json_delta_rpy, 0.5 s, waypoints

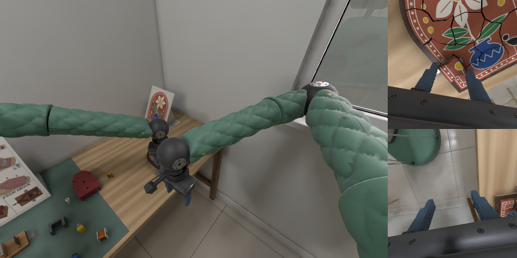R 455 -13 903, 0 0 -100, 73 69 0, 70. L 693 41 813, 0 0 -100, -13 -99 0, 54. Base. Camera 150 -15 1427, 78 -13 -61, -17 -99 0

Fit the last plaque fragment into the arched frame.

{"right": {"position": {"x": 0.4, "y": -0.4, "z": 0.7}, "rotation": {"roll": -0.2, "pitch": -0.1, "yaw": 0.0}}, "left": {"position": {"x": 0.1, "y": 0.5, "z": -10.0}, "rotation": {"roll": -0.2, "pitch": -0.2, "yaw": -0.1}, "grip": 0.40}, "base": {"forward": 0.1, "left": 0.0, "turn_left": 0.0}}
